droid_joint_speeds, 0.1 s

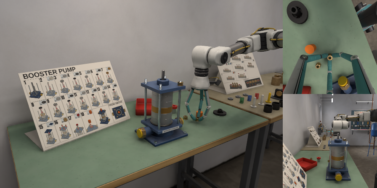R joints 89 28 -99 121 81 -82 -22, 467 0 26, -1 0 -100, -44 90 0, 14, tips 0 -13 199, 12 7 198, -12 6 199. Torso joints 318. Camera -149 811 458, 75 -58 -31, -61 -79 1

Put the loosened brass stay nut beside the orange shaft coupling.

[0.03, 0.01, -0.05, 0.01, 0.00, 0.05, 0.01, 1.00, 0.000, 0.000, 0.000, 0.000, 0.000, 0.000, 0.000, 0.000, 0.000, -0.003]
